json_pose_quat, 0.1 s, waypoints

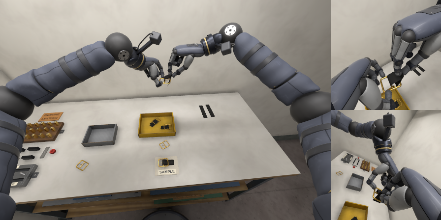R 583 -28 360, -6 43 -90, 17 89 42, 0, tips 16 40 123, 16 54 124, 7 45 63, -10 43 56, -22 42 51. L 589 12 317, -9 -46 -89, -99 14 2, 21, tips 17 -21 107, 17 -70 108, 6 -44 66, -10 -42 59, -21 -41 53. Base. Head 0 46. Camera 131 0 622, 69 0 -72, 0 -100 0
{"right": {"position": [0.583, -0.028, 0.360], "rotation": [0.048, -0.077, -0.971, -0.219], "gripper": 0.000, "thumb": [0.016, 0.040, 0.123], "index": [0.016, 0.054, 0.124], "middle": [0.007, 0.045, 0.063], "ring": [-0.010, 0.043, 0.056], "little": [-0.022, 0.042, 0.051]}, "left": {"position": [0.589, 0.012, 0.317], "rotation": [0.188, 0.639, -0.731, 0.148], "gripper": 0.021, "thumb": [0.017, -0.021, 0.107], "index": [0.017, -0.070, 0.108], "middle": [0.006, -0.044, 0.066], "ring": [-0.010, -0.042, 0.059], "little": [-0.021, -0.041, 0.053]}, "base": [0.000, 0.000, 0.000], "head": [0.001, 0.804]}

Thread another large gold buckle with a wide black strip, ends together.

{"right": {"position": [0.583, -0.024, 0.352], "thumb": [0.016, 0.047, 0.121], "index": [0.017, 0.048, 0.122], "middle": [0.007, 0.045, 0.062], "ring": [-0.011, 0.043, 0.055]}, "left": {"position": [0.589, 0.012, 0.318], "rotation": [0.187, 0.640, -0.730, 0.148], "gripper": 0.017, "thumb": [0.017, -0.023, 0.106], "index": [0.017, -0.066, 0.107], "middle": [0.007, -0.044, 0.066]}, "head": [0.001, 0.798]}
